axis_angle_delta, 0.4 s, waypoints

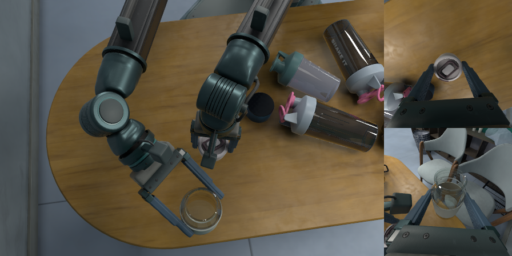R 854 356 200, 4 85 -52, 100 -5 0, 73. L 710 283 85, 1 0 -100, 49 -87 0, 67. Camera 943 400 868, -28 -21 -93, -60 80 0

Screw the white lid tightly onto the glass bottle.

right position: 0.8 -3.8 -1.9; rotation: -0.75 -0.59 0.30 7.8; gripper: 6.3
left position: -0.8 -4.1 0.3; rotation: -0.39 0.12 0.91 22.6; gripper: 5.7
